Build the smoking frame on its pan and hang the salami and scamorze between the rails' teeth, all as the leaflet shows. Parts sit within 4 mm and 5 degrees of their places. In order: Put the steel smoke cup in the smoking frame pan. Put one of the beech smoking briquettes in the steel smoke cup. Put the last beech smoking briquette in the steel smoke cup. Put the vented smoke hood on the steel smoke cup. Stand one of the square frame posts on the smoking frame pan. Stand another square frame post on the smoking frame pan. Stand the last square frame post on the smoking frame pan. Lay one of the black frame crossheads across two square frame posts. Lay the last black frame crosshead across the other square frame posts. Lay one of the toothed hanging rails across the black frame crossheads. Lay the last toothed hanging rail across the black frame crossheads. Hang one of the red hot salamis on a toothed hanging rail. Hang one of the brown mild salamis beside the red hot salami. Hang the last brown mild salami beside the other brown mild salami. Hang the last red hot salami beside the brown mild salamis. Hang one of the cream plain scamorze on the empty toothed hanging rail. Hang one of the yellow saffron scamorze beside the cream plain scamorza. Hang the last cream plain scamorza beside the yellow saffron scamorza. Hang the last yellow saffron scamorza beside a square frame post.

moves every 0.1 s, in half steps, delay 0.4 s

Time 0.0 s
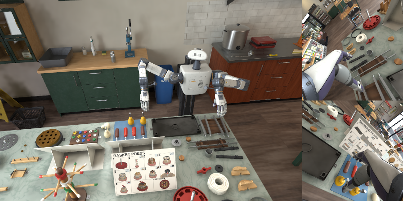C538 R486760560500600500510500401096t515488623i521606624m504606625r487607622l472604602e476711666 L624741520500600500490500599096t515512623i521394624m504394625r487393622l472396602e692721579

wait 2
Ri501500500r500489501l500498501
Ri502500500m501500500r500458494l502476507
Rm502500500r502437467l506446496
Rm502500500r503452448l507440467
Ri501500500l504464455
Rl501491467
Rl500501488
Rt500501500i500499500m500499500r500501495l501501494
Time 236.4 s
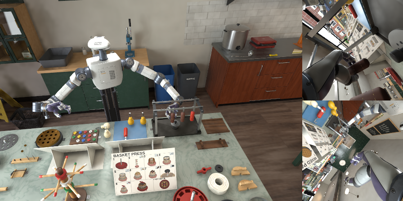C538 R344714487572501430570499572050t515514624i524579625m506579625r490540566l479539560e279751570 L541772536510502401599503510036t514479624i524429625m506428625r490457556l480462554e516744648

hold
Lr500500502
Lr500500502l500499501
L501500506
L499500518
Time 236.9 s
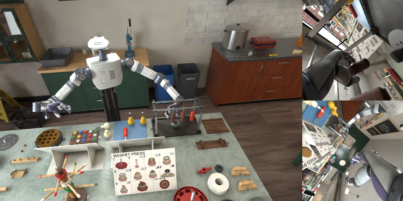C538 R344714487572501430570499572050t515514624i524579625m506579625r490540566l479539560e279751570 L541772536510502401599503510050t515486624i524421626m506421625r490460563l479462558e516744648

L494498536502500499500r500499501
L489498555504502498500
L479500566513508499500
L469502564523514497500
L457506561529520496500
L449514564530524493500
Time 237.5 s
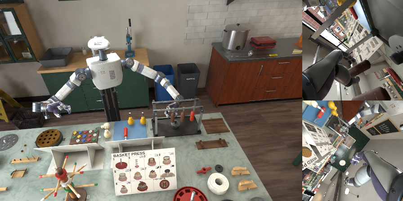C538 R344714487572501430570499572050t515514624i524579625m506579625r490540566l479539560e279751570 L540772541510503401599503510050t515486624i524421626m506421625r490460566l479461559e516744652

L444528572524526494500e510456544
L446544581509526492500
L443544584495526493500
L441528580481528497500
L436496568475528502500
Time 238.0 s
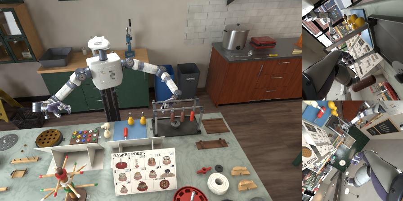C538 R344714487572501430570499572050t515514624i524579625m506579625r490540566l479539560e279751570 L530775556497522402600498497050t515486624i524421626m506421625r490460566l479461559e520735667

L430462548473526508500
L418448532479522511500
L403458527488522512500
L390480524496522511500
L385494522503522507500
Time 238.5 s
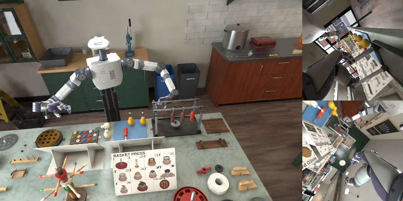C538 R344714487572501430570500572050t515514624i524579625m506579625r490540566l479539560e279751570 L515780575477513404597494476050t515486624i524421626m506421625r490460566l479461559e519730677

L383502517508520509500
L384502509515516509500
L381500498521512513500
L382496484526508515500
L385492472530504519500
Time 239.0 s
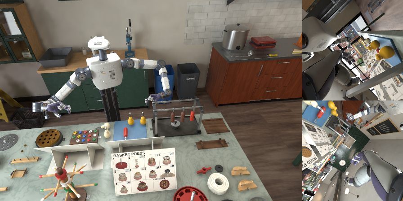C538 R344714487572501430570499572050t515514624i524579625m506579625r490540566l479539560e279751570 L489772581459504409591500459050t515486624i524421626m506421625r490460566l479461559e519725682

L394490462535500520500e498538466
L404488455537496519500e499538457
L410488450538494516500
L419486450540494511500
L429484448541496504500
